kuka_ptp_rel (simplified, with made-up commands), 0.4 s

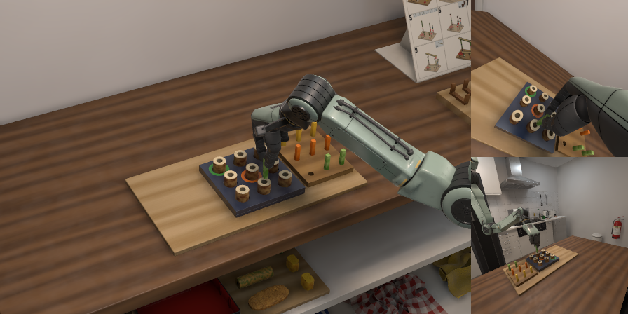R joints -35 5 110 -24 -86 37, 530 236 119, 0 -1 -100, 99 -11 0, 0, tips 19 45 149, 22 70 150, 8 53 80, -13 49 71. Torso joints 744. Camera -551 975 1174, 66 -41 -63, -50 -87 3

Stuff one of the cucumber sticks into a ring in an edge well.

PTP_REL {A1 -0.35, A2 0.14, A3 -0.54, A4 -0.19, A5 0.23, A6 0.45}
GRIP(0.4)
